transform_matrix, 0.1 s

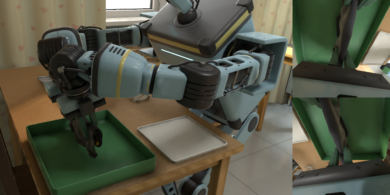R 578 -17 94, -23 4 -97, 96 -12 -23, 14. L 591 101 96, -23 3 -97, -97 12 23, 18. Base. Camera 919 730 506, -58 -71 -40, -78 62 5
right matrix: 0.129 0.965 -0.230 0.578 0.992 -0.123 0.042 -0.017 0.012 -0.234 -0.972 0.094; gripper: 0.014
left matrix: -0.121 -0.965 -0.232 0.591 -0.993 0.116 0.033 0.101 -0.005 0.234 -0.972 0.096; gripper: 0.018
base: 0.000 0.000 0.000

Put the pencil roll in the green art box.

right matrix: 0.128 0.963 -0.239 0.590 0.992 -0.121 0.044 -0.017 0.013 -0.242 -0.970 0.085
left matrix: -0.123 -0.963 -0.240 0.602 -0.992 0.118 0.033 0.101 -0.003 0.242 -0.970 0.088; gripper: 0.017
